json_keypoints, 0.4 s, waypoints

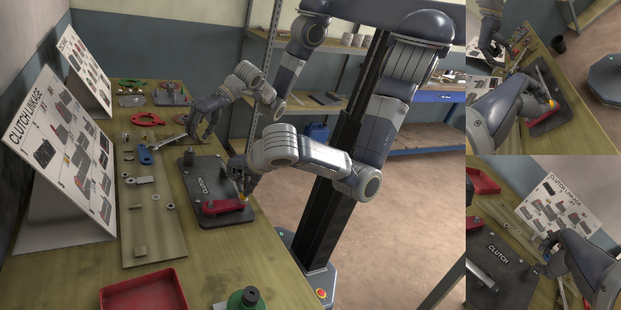R 504 -28 127, 25 7 -97, 94 23 26, 28, tips 15 25 125, 24 69 126, 7 68 125, -10 40 66, -22 39 60. L 434 182 74, 1 -3 -100, 2 100 -3, 3, tips 15 -37 125, 24 -56 126, 6 -53 124, -10 -40 66, -22 -39 60. Base. Camera 743 694 527, -38 -77 -51, -92 36 15
{"right": {"points": [474.3, -36.3, 242.4, 481.8, -33.6, 120.3, 527.0, -22.4, 132.8], "thumb": [14.7, 25.3, 124.6], "index": [23.8, 68.7, 125.9], "middle": [6.7, 68.4, 125.2], "ring": [-9.7, 40.2, 65.7], "little": [-21.7, 39.4, 59.8]}, "left": {"points": [433.4, 185.0, 193.7, 434.4, 193.3, 73.5, 434.0, 170.6, 74.1], "thumb": [15.2, -37.0, 124.7], "index": [24.0, -56.2, 125.7], "middle": [6.1, -53.3, 123.5], "ring": [-9.8, -40.2, 65.8], "little": [-21.6, -38.9, 59.6]}, "base": [0.0, 0.0, 0.000]}

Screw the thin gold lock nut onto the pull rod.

{"right": {"points": [475.0, -36.5, 241.8, 482.2, -33.9, 119.7, 527.6, -22.7, 132.1], "thumb": [14.8, 24.4, 124.6], "index": [23.7, 68.8, 125.9], "ring": [-9.7, 40.2, 65.4], "little": [-21.5, 39.4, 59.9]}, "left": {"points": [434.5, 186.8, 175.8, 434.6, 196.1, 55.5, 434.2, 172.2, 56.1], "thumb": [15.4, -37.4, 124.7], "middle": [6.1, -57.2, 125.9], "ring": [-9.8, -40.3, 65.9], "little": [-21.4, -39.5, 59.3]}, "base": [-0.1, 0.1, 0.000]}
